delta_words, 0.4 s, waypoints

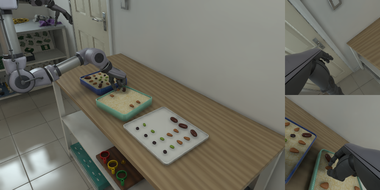R -123 545 987, 0 100 0, 87 0 50, 1, tips 15 35 125, 21 58 126, 5 43 71, -11 40 64, -27 37 58. L -573 363 1620, 0 100 0, -80 0 -60, 96, tips 15 12 123, 26 -105 124, 5 -106 125, -16 -106 122, -40 -102 103. Base. Camera 613, 0 51 86, 100 -1 0

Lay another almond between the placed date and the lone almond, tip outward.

R down 19 tipaway 0 close 1t500501500i500499500m500500500r500500499l500500499 L right 0 B500500500
